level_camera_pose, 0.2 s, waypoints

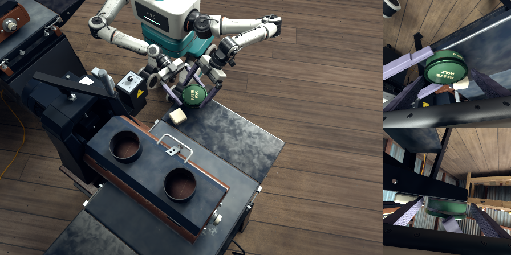R 0 1069 700, 64 31 -70, 73 0 68, 128. L 13 1039 682, -51 79 -34, 55 0 -84, 128. Camera 1914, 0 90 45, 100 0 0
R500767425564531430573500568128 L503760421449579466555500416128

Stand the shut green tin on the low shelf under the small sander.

L503760421449579466555500416088
